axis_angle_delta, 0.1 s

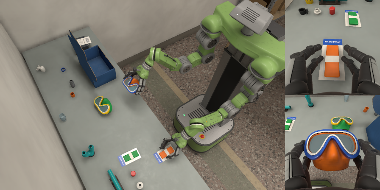R 613 -249 185, 66 1 -75, 1 -100 0, 126, tips 19 -73 146, 18 70 146, -18 52 148, -18 -63 150. L 644 187 30, 77 -2 -64, -2 -100 0, 55, tips 18 36 147, 18 -35 147, -18 -33 150, -18 34 150. Base. Camera 1023 486 1378, -30 -45 -84, -84 54 1

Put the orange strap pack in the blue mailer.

right position: 0.0 0.0 0.0; gripper: 12.4; thumb: 0.0 0.2 0.0; index: 0.0 -0.2 0.1; middle: 0.0 -1.3 0.1; ring: 0.0 1.2 0.3
left position: 0.0 0.0 0.3; gripper: 5.6; thumb: 0.0 0.0 0.0; index: 0.0 0.0 0.0; middle: 0.0 0.8 -0.1; ring: 0.0 -0.8 -0.1
base: 0.0 0.0 0.0
